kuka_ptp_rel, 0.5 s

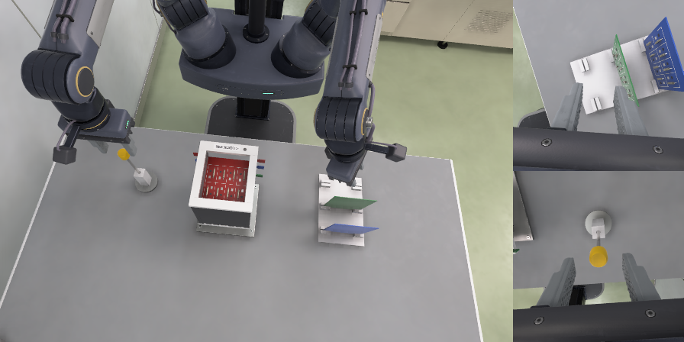R joints -26 31 -35 73 -3 79 -4, 525 -248 1072, 0 0 -100, 0 -100 0, 50. L joints -33 34 -32 83 -28 73 80, 513 263 1039, 0 41 -91, 91 -38 -17, 33. Torso joints 506. Base. Camera 795 41 1665, -39 1 -92, -9 99 4

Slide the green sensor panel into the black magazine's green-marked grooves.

R: PTP_REL {A1 -0.05, A2 -0.10, A3 -0.02, A4 0.11, A5 -0.03, A6 -0.04, A7 0.01}
L: PTP_REL {A1 16.94, A2 5.43, A3 3.51, A4 -15.67, A5 22.09, A6 6.66, A7 1.60}
L: GRIP(29.8)
